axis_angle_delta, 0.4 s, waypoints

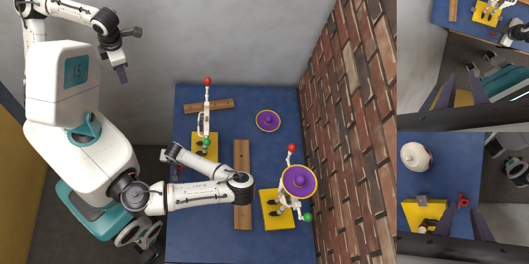R 312 -134 49, 17 12 -98, -57 82 0, 37. L 302 119 456, -1 0 -100, -39 -92 0, 30. Base. Camera -40 -561 1474, 33 30 -90, 69 -72 1

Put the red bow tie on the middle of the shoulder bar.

right position: -0.2 -0.1 -3.2; rotation: 0.24 0.12 -0.96 0.1
left position: 0.0 0.0 0.0
base: 0.0 0.0 0.0
